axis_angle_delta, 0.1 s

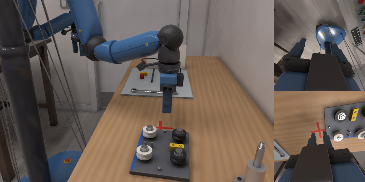R 213 -627 84, 0 -1 -100, -69 -73 0, 27. L 277 250 87, 0 0 -100, 0 -100 0, 94. Base. Camera -268 -1132 427, 54 75 -38, 81 -58 0

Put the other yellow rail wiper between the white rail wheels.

right position: 3.1 5.7 -0.1; rotation: 0.36 -0.08 0.93 1.1
left position: 0.0 0.0 0.0; rotation: -0.86 -0.51 0.00 0.1
base: 0.0 0.0 0.0
